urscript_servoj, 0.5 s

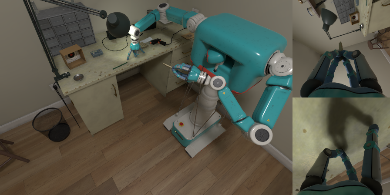R joints -5 87 -6 100 84 -77 -81, 327 -581 763, -1 -1 -100, 0 100 -1, 0, tips 0 -3 120, 83 0 119, 0 2 123, -76 0 122. L joints 46 31 -47 131 15 -39 66, 407 -54 1025, 48 -87 3, -36 -23 -91, 4, tips 0 8 122, 5 0 122, 0 -9 123, -5 0 123. Torso joints 355. Camera 881 372 1540, -37 -52 -77, -82 57 1
servoj([-0.0933, 1.5136, -0.1024, 1.7457, 1.4640, -1.3423, -1.4149]) # right
rq_move(255) # right
set_thumb([0.000, -0.003, 0.120]) # right
set_index([0.083, 0.000, 0.119]) # right
set_middle([0.000, 0.002, 0.123]) # right
set_ring([-0.076, 0.000, 0.122]) # right
servoj([0.8097, 0.5355, -0.8145, 2.2939, 0.2589, -0.6761, 1.1538]) # left
rq_move(248) # left
set_thumb([0.000, 0.008, 0.122]) # left
set_index([0.005, 0.000, 0.122]) # left
set_middle([0.000, -0.009, 0.123]) # left
set_ring([-0.005, 0.000, 0.123]) # left
set_torso([0.355])

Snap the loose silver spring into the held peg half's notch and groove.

servoj([-0.0924, 1.5117, -0.1049, 1.7450, 1.4615, -1.3415, -1.4148]) # right
set_thumb([0.000, 0.001, 0.118]) # right
set_index([0.085, 0.000, 0.117]) # right
set_middle([0.000, -0.012, 0.113]) # right
rq_move(255) # left
set_thumb([0.001, -0.018, 0.101]) # left
set_index([-0.024, 0.002, 0.098]) # left
set_middle([0.002, 0.026, 0.092]) # left
set_ring([0.027, 0.002, 0.094]) # left
